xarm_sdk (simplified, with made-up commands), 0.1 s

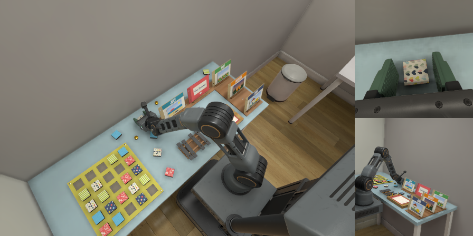R 624 150 29, 83 3 -55, 4 -100 1, 56. Base. Camera 143 387 920, 34 -37 -86, -68 -73 5
arm.set_servo_cartesian([623.8, 150.0, 29.1, 179.5, -56.6, 3.0])
arm.set_gripper_position(503)
base.move(0.0, 0.0, 0.0)

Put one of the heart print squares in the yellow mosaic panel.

arm.set_servo_cartesian([623.8, 150.2, 28.8, 179.4, -56.6, 3.1])
arm.set_gripper_position(296)
